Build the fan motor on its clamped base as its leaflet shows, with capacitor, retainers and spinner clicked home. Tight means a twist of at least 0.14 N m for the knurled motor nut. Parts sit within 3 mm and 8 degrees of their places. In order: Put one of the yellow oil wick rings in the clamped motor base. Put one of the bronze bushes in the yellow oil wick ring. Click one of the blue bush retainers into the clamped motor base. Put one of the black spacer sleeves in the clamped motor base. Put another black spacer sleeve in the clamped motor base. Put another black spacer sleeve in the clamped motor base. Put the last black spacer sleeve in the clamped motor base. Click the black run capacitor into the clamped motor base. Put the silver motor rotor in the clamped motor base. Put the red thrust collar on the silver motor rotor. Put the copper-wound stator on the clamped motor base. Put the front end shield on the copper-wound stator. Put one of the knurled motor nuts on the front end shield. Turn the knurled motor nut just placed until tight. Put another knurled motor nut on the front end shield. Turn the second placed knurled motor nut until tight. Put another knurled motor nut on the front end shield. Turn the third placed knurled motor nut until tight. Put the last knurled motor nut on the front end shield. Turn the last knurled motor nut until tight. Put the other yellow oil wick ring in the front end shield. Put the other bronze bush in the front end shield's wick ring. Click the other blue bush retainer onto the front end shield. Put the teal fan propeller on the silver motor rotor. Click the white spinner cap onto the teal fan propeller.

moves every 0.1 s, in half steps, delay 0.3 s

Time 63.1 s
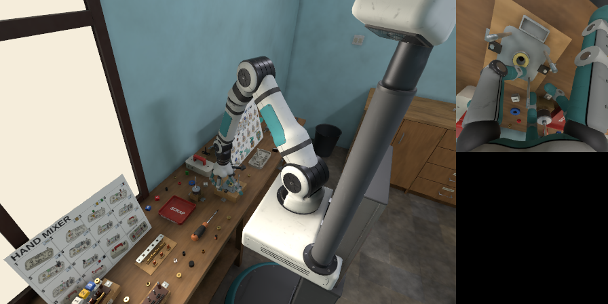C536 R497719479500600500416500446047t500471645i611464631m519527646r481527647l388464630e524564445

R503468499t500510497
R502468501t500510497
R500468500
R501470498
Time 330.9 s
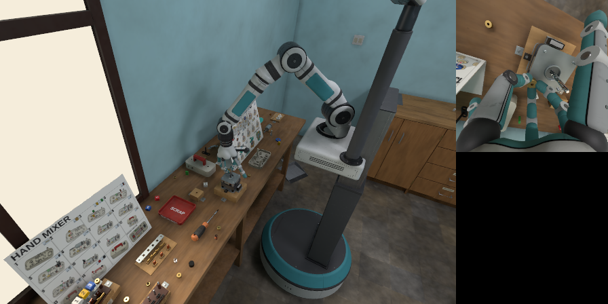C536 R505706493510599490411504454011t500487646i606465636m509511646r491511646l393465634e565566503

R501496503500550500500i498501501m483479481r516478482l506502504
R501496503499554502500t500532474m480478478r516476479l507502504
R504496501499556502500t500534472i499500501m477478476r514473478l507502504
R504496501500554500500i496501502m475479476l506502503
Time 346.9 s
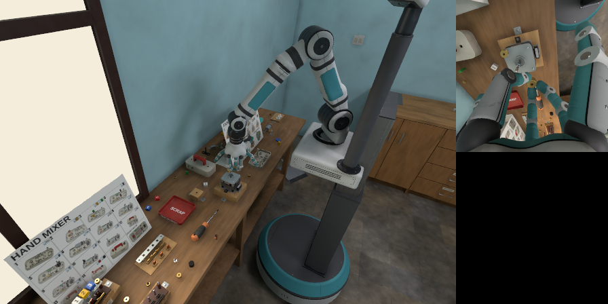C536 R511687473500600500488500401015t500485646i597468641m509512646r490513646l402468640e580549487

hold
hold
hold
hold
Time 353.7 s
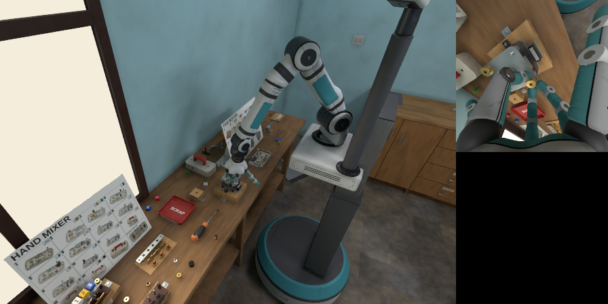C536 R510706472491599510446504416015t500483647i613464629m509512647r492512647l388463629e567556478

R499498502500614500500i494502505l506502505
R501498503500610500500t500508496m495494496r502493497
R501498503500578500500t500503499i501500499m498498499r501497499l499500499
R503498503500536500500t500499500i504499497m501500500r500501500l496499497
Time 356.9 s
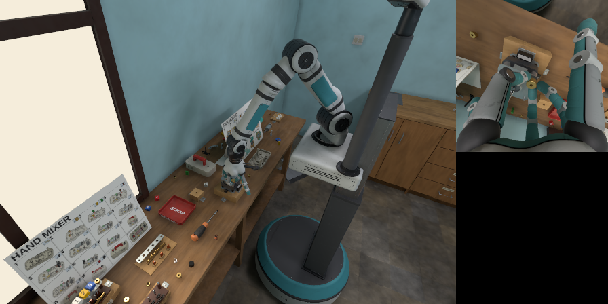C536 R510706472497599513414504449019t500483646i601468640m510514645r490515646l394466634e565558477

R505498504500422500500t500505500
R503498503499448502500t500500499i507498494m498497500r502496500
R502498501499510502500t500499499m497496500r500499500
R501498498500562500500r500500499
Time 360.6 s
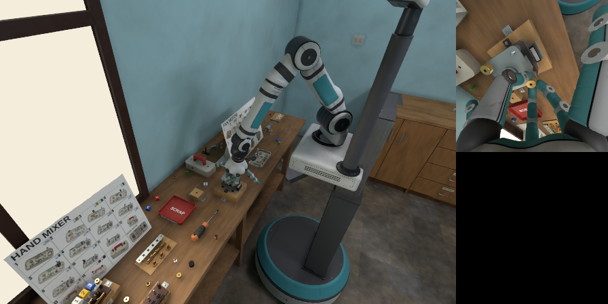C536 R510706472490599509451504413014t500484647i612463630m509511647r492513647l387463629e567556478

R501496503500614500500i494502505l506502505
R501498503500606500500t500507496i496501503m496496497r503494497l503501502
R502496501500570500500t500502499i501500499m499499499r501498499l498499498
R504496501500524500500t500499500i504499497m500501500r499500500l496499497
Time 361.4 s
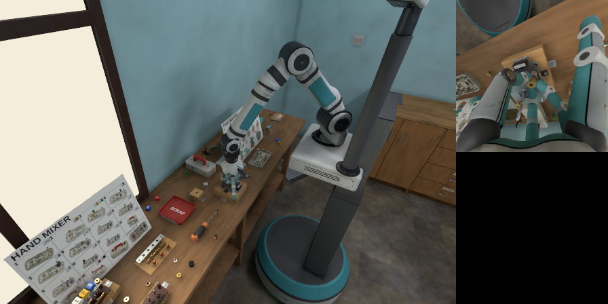C536 R510706472507599512404504527015t500484647i604466637m510512647r492514647l396466636e562560477

R506498502500394500500t500496499m503502499
R504498501500400500500t500501500i507498494m501501500r500499500l493498494
R504498501499410502500t500504501m498498501r502496501
R504498501499418502500m498498501r502496500
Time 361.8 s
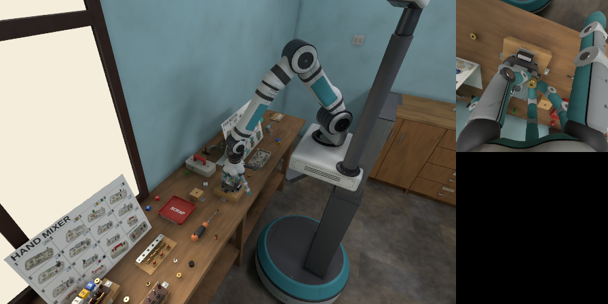C536 R510706472497599513413504451018t500482646i606466635m510513646r491514647l394466635e565558477

R504498501500424500500t500505500m497497500r503495500l498499498
R502498501500470500500t500501500m497496500r501499500
R500498500500534500500t500500499m497496500r501499499
R501498498500572500500t500505497m498498498r503496497
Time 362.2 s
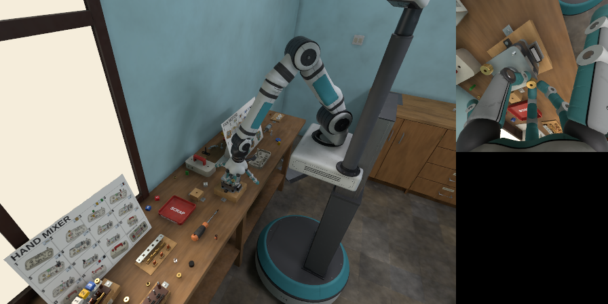C536 R510706472489599508466504406017t500484647i612464630m510513647r491513647l388464630e568556478

R500498500500586500500t500510496i498500502m495496496r505493496l504501504
R499498502500594500500t500514493i494502505m493494494r506491494l506502505
R500498500500602500500i493502506r506490494l506502505
R500498500500610500500i494502505l506502505
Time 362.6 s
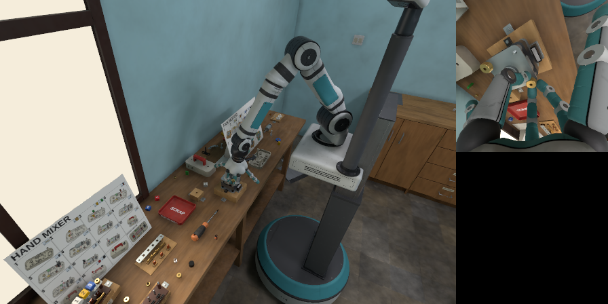C536 R510706472490599509455504411015t500484647i613464629m509511647r491512647l387463629e567556478

R500496500500614500500i494502505l506502505
R499496502500612500500t500510494m494494495r505492495
R501498503500582500500t500504498i499500500m498497498r502496498l501500500
R502496501500542500500t500499500i503499497m501500500r500501500l496499497
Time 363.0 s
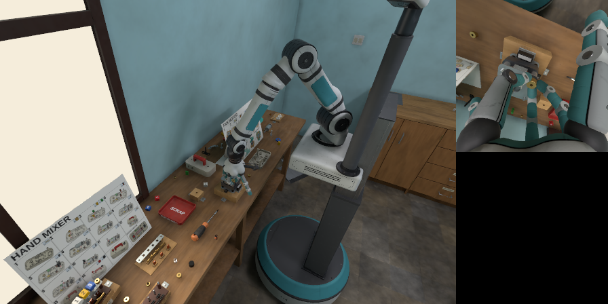C536 R510706472500599514405504468013t500486647i606466635m509511647r491512647l394466635e565558477

R502496501500478500500
R504498499500418500500m500501500r499500500
R506498500499390502500t500500499m500501500r499501500
R506498502499384502500t500498500m501502500r499502500
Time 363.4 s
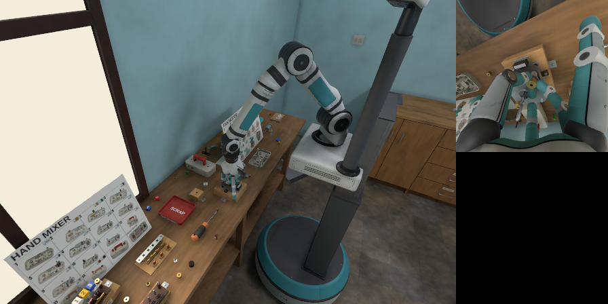C536 R510706472508599511404504529015t500485647i603466637m510511647r491513647l397466637e562560478

R504498501500390500500t500495499i502499499m503504499r497504499l499499499
R504498501500400500500i504499497m503505499r498503499l497499497
R504498501500408500500t500505500i506498495m497497500r503495499l494498495
R504498501500416500500t500504500m497498501r503496500
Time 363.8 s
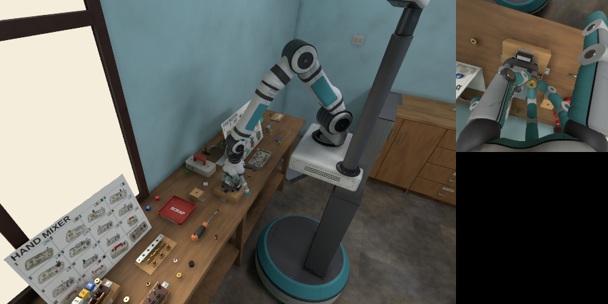C536 R510706472498599513410504456018t500483647i606466635m511513647r490514647l393466635e565558477

R504498501499420502500t500505500m497497500r503496500
R504498501499452502500t500501500m497496500r503496500
R502498501500516500500m497496500r503496500
R500498500500562500500m497496499r501499499
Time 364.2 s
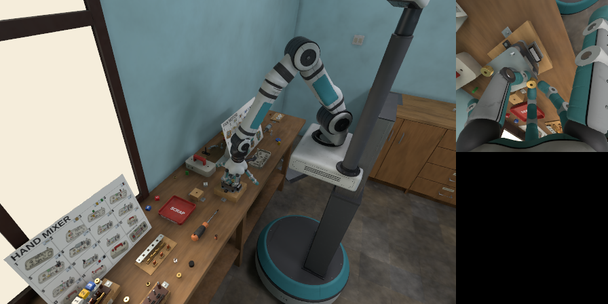C536 R510706472490599509462504408018t500483647i611464631m510514647r490513647l389464630e567556478

R502498501500582500500t500505497i499500500m497498497r503496497l501500501
R502498501500592500500t500510495i497501503m495495496r504494496l504501504
R500498500500600500500t500513493i494502505m493493494r506490494l506502505
R500498500500608500500t500511494i494502505l507502506
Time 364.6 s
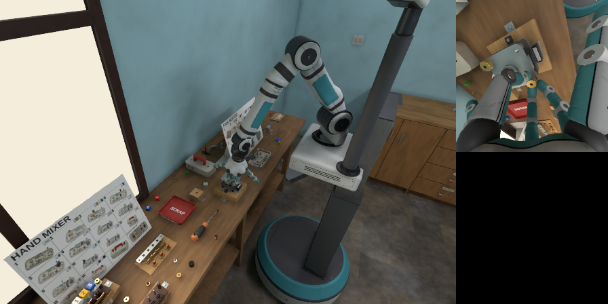C536 R510706472489599508460503409015t500483648i613463629m510512648r492512648l387464629e567556478

R500498500500614500500i494502505m493492494l506502505
R499498502500614500500i494502505l506502505
R501498503500592500500t500505497i498501501m497496497r504495497l502501501
R502496501498556499500t500501500i503499498m500500501r501500500l497499498
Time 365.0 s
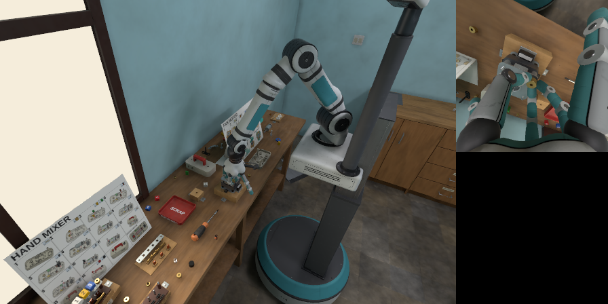C536 R510706472498599513408504462013t500485646i608465634m509512647r491512647l393465634e565558477

R504498501498500499500t500499500m500501500r500501500
R504498499500434500500m500501500r499500500l493498495
R504498499502394501500t500499499m500501499r499501499l496499497
R504498499500384500500i501500499m501501499
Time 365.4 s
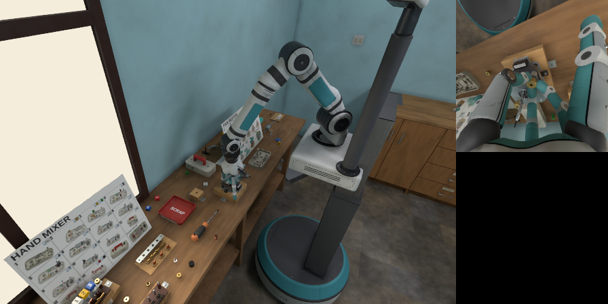C536 R510706472508599511404504528015t500485647i604466636m510512647r491512648l398467638e562560478

R504498501500388500500t500495500m503503500r498504500
R506498502499398502500i502499498r498503500l501500500
R504498501499404502500t500502500i506498494m499498500r502497499l495498495
R504498501500412500500t500505500m497496500r504495499
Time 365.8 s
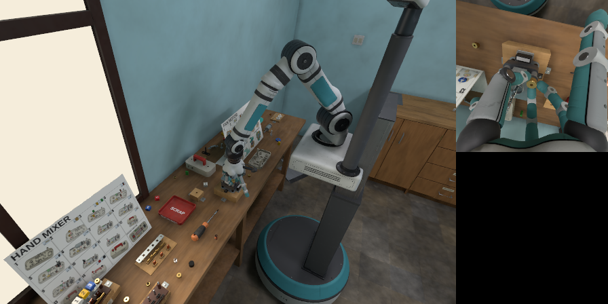C536 R510706472499599514408504462018t500483646i607465634m510514647r490513647l392465634e565558477

R504498501500420500500
R503498503500440500500t500503500m496496500r503496500
R504498501500498500500t500501499m499499499r501499499
R503498499500554500500t500505497i503499497m497496497r503496497l501500501
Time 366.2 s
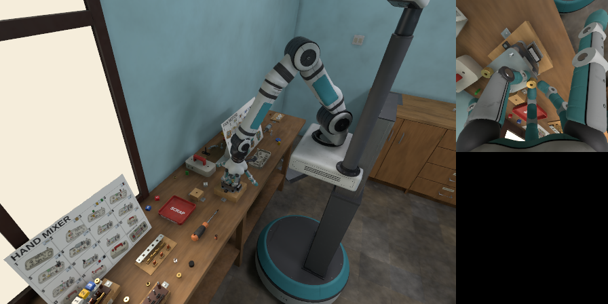C536 R510706472490599509458504409018t500482647i608465634m510514647r490513647l390464631e567556478

R500498500500582500500t500509495i501500500m495493495r506493495l505502505
R500498500500592500500t500511494i497501502m494492494r507491494l506502505
R500498500500598500500i495502504l506502505
R500498500500606500500i494502505l506502505
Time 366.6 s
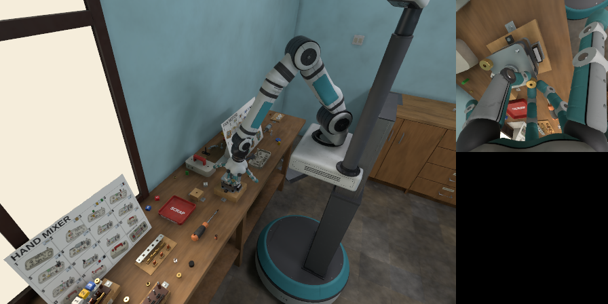C536 R510706472489599508463504407015t500484647i608465633m509512647r491512647l388463629e567556478

R500496500500612500500i494502504l506502505
R502496501500614500500i494502504l506502504
R502496501500600500500t500506497i499500501m496496497r503495497l502501502
R502496501500564500500t500501500i504499498m499499500r501499500l497499498
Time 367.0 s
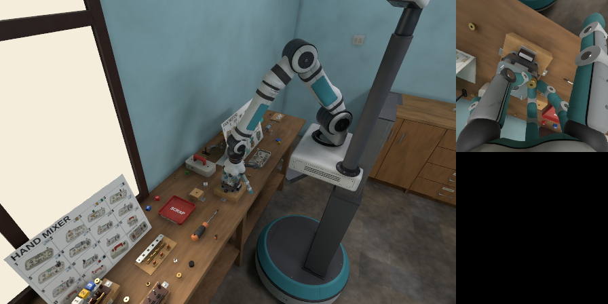C536 R510706472498599513409504458013t500485646i604466637m509511646r492511647l394466635e565558477

R502496501500530500500t500499500m501500500r500501500l495498497
R504498501500510500500
Rt500499499m500501499r499500499
Rm500501499r499500499l498499498
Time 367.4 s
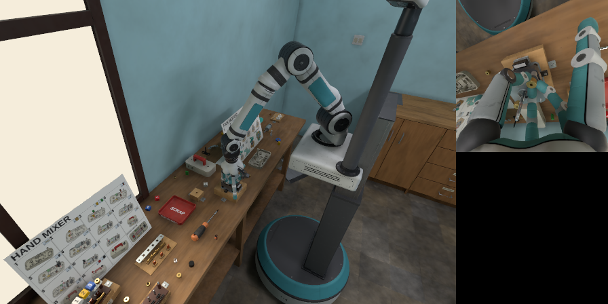C536 R510706472508599511404504528015t500484646i602467639m510512646r492512647l397467638e562560478

Rt500496499m502503499r497503499
Rt500495501i504498497m503505500r495505500l496499497
Rt500496501i507497494r496504500l493498494
R503498499500474500500t500500501m500501501r499501501l493498494
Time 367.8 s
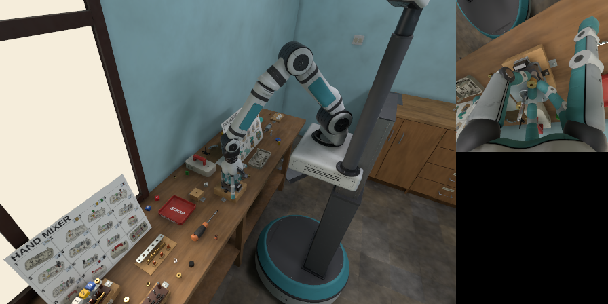C536 R510706472508599511405504532018t500483646i602467639m511513646r491514647l396466637e562560478

R503498499500426500500i507498494l493498494
R504498499499394502500i505498495m499499500r501499500l494498494
R506496502499386502500l496499496
R506496502500388500500i502500498l497499497
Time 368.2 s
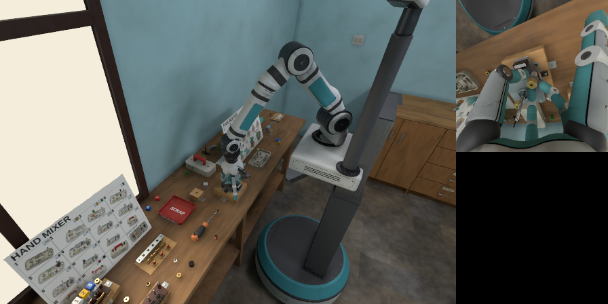C536 R510706472507599512401505516027t500479647i608465634m513517647r487517647l392465634e562560477

R504498501500396500500i503500498l498499498
R502498501499404502500t500502500i504499497m499499500r501498500l497499497
R504498501499414502500t500505500m497497500r503496500
R505498504502420501500t500505500
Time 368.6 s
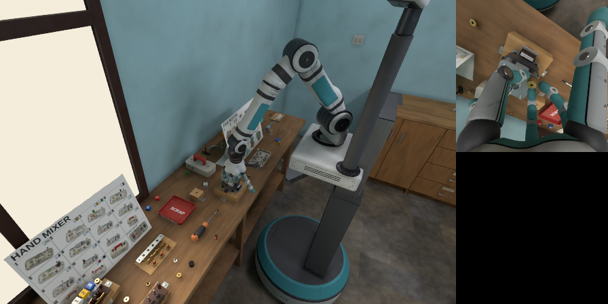C536 R510706472495599512424504436025t500480647i610464632m512516646r488516647l390464632e566557477

R503498503502438501500t500505500m497496500r503496500
R502498501500496500500t500501500m497496500r503496500
R501498498500552500500m497496500r501500500
R501498498500580500500t500505498i501500499m498498498r502497498
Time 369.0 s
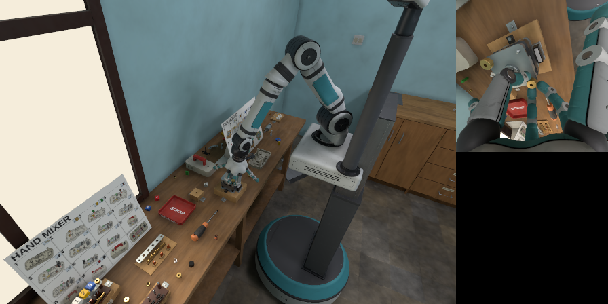C536 R510706472488599507478504403017t500484647i612464630m510514647r490513647l390464632e568556479

R500498500500590500500t500510495i498500501m496496496r504494496l501500500
R500498500500596500500t500514492i495501504m494494494r506491494l504501503
R500498500500606500500t500512493i494502505m494493494l506502505
R500498500500612500500i495502504m494492495l504502503
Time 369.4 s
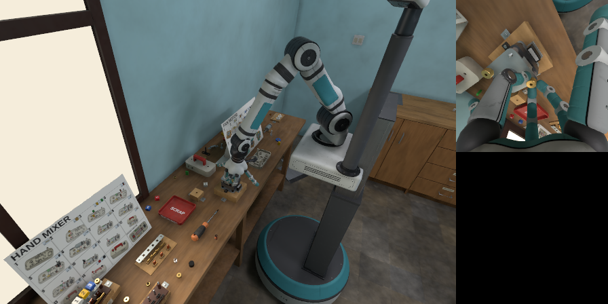C536 R510706472492599511442504419015t500484647i611464631m509512647r491512647l390464632e567556478

R500498500500614500500i497501502l502501502
R499496502500602500500t500508496m496495497r504494497
R501496503499568502500t500502499i503499498m499499499r501499499l497499498
R502498501499518502500t500499500m500501500r500501500
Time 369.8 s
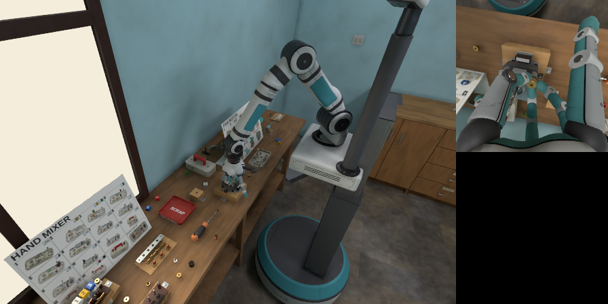C536 R510706472503599514401504488013t500486646i601467639m509512646r491512647l399468640e564559477

R504498499500452500500i505498496m500501500
R504498499500404500500m500501500r499501500
R504498499500386500500t500499500m501501500
R504498501500386500500t500496499m503503499r498503499
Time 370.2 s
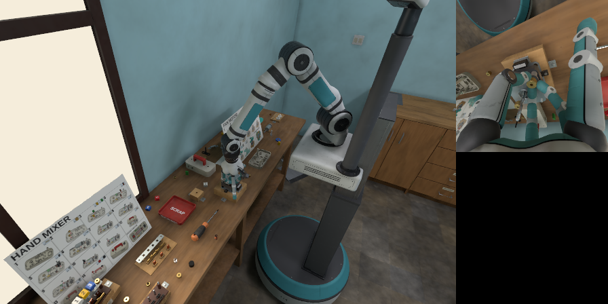C536 R510706472507599512402504521016t500484647i601467639m510513647r491513647l398467638e562560477

R504498501500394500500t500496499
R506498502499402502500t500501500i510497492m499500501r501499500l493497494
R506498502499410502500t500504500i513496489m498498501r503496500l490496491
R504498501500418500500r503496500l491497492
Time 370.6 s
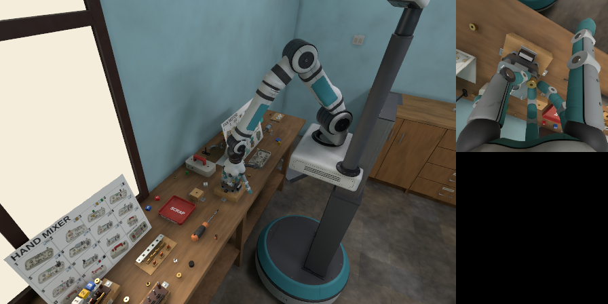C536 R510706472496599513420504440021t500482646i600467640m511515646r489515647l397467638e565558477

R501498503500428500500t500505500m497495500r503495500
R501498503500478500500t500500499m497496500r500499500
R503496499500538500500t500501499m499499499r501499499
R501498498500572500500t500505498i503499497m497496497r504496497l499500499
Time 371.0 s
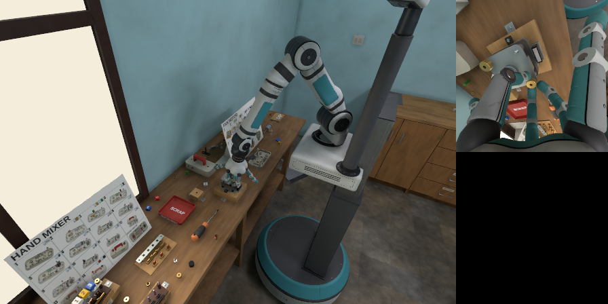C536 R510706472488599507474504403017t500483647i608465633m510514647r491513647l390464632e568556478

R500498500500588500500t500510495i501500500m495495495r505493495l502501502
R502498501500594500500t500513493i497501503m494493495r506491494l505502504
R502498501500602500500i494502505r504490494l507502505
R500498500500612500500t500511494i494502505r504490495l507502505
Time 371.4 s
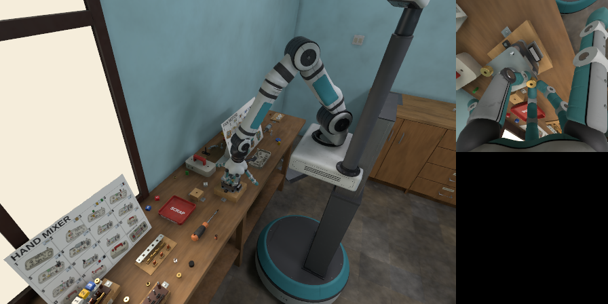C536 R510706472491599510446504416015t500484647i609464633m509512647r492512647l389464631e567556478

R500498500500614500500i494502504l506502504
R501498503500610500500t500509496i497501502m496494497r503491496
R501498503500578500500t500503498i501500499m499498499r501497498l499500500
R502498501500536500500t500499500i504499498m500501500r500500499l497499498
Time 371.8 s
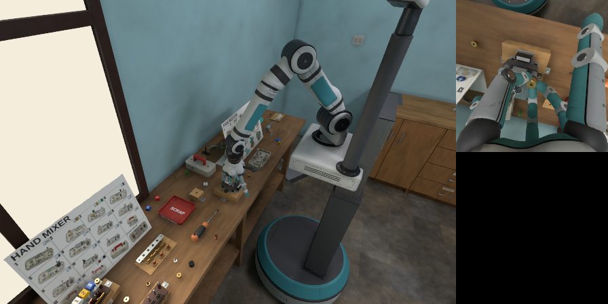C536 R510706472501599514402504481013t500485646i604466637m508512646r493512647l397467637e564558477

R504498499500472500500m500501500r500501500
R504498499500414500500i502499499m500501500r499501500
R504498499500388500500t500499500m501501500
R506498502500384500500t500497499m502502499r498502499
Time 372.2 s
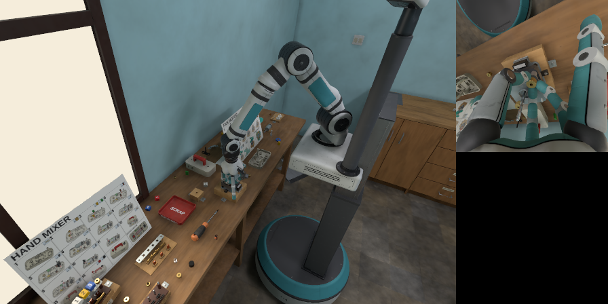C536 R510706472507599512403504525016t500483647i604466637m509512646r492514647l397467638e562560478

R504498501499390502500r498503499
R504498501499398502500t500499500i503499498m501500500r499499500l494498495
R504496501500406500500t500504501i508498493m498497501r501496501l491497492
R504498501500416500500m498497501r501496501
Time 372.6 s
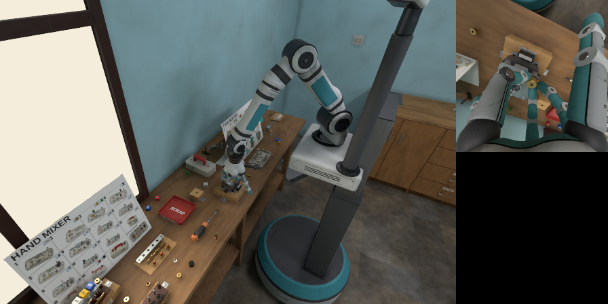C536 R510706472496599513417504445020t500482646i605466636m510514646r491515646l396467637e565558477

R504498501500422500500t500505500m497496500r503495500
R504498501500464500500t500500499m497495499
R502498501500528500500t500503498m499498499r502498498
R500498500500568500500t500507496i501499499m497495497r504495496l501500501
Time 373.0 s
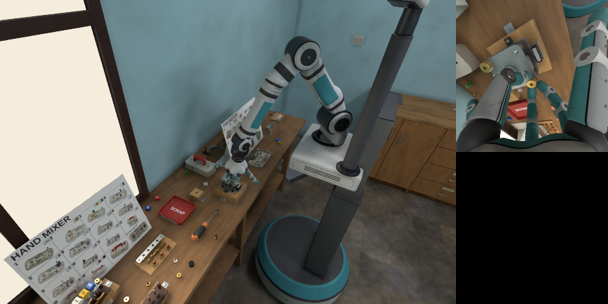C536 R510706472489599507472504404016t500483647i610464632m509513647r490513647l388464630e567556478

R500498500500586500500t500512494i498500502m495493495r505492494l504501503
R500498500500594500500t500512494i495502505m494493495r505490494l506502505
R500498500500602500500i493503506l506502505
R500498500500608500500i493503506l506502505
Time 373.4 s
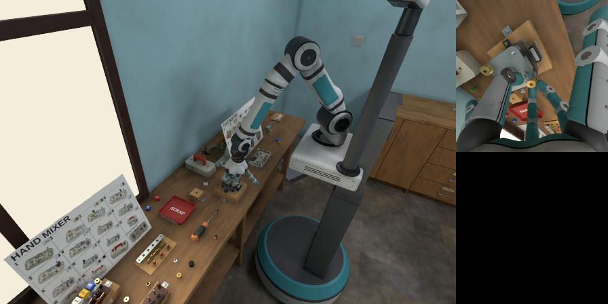C536 R510706472491599510449504414014t500484647i610464632m509511647r492513647l388464629e567556478

R501498503500612500500i495501504m493493495l506502505
R501498503500614500500t500510495m494494495r504491495l505502504
R501498503500586500500t500504498i501500500m497497498r502496498l501500500
R502498501500546500500t500499500i502500498m501500500r500499500l496499497
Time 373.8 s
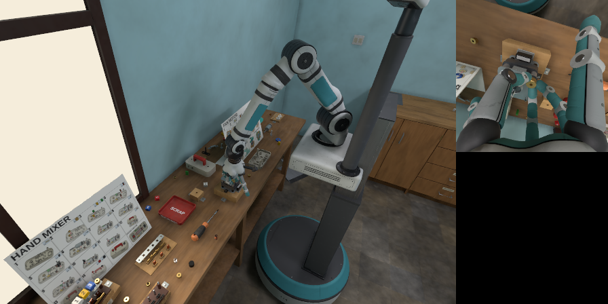C536 R510706472501599513403504477013t500485646i602467638m509511646r492513647l395466635e565558477

R504498501500486500500r499500500
R506498500500424500500t500499500m500501500r499500500l497499498
R506498500500390500500m500501500r499501500
R504498499500384500500t500498499m501501499r499502499
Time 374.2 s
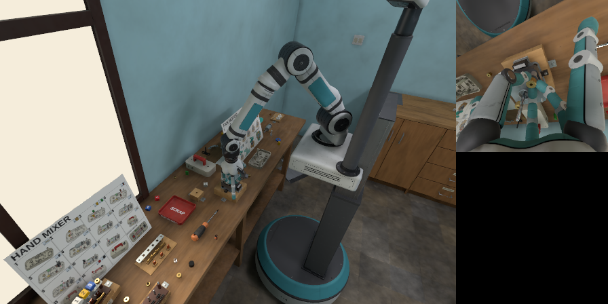C536 R510706472507599511404504527015t500484647i601468639m509511647r492514647l396466636e562560478

R504498501499390502500t500496499m503502499r498503499
R504498501499398502500t500497500
R504496501500406500500t500504500i514495488m498497500r502496500l493498494
R504496501500416500500t500504500m497497500r502496500
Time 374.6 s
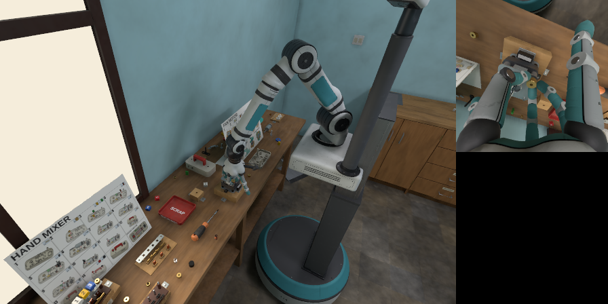C536 R510706472497599513414504449018t500482646i598468641m510513647r490515647l394466635e565558477

R503498503499422502500t500505500r502496500
R503498503499448502500t500499500m496496500r503495500
R502498501500510500500t500501499m499499499r501499499
R501498498500562500500t500505497i504499497m497495497r504496496l501500501
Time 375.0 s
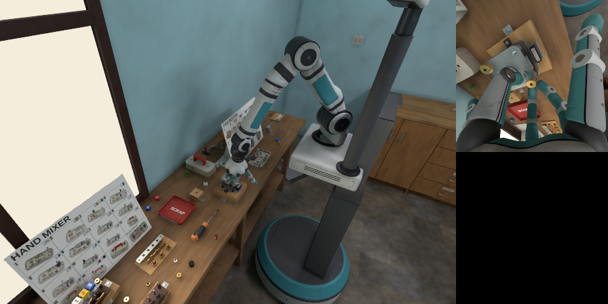C536 R510706472489599508467504406016t500483646i606466635m510512647r491513647l389464630e567556478

R503500499500584500500t500510495i500500499m495493494r505493494l503501503
R502498501500592500500t500511494i496501503m494493495r505492495l506502505
R500498500501600498500t500510495i494502505m494494496l506502505
R500498500501608498500i494502505l506502505
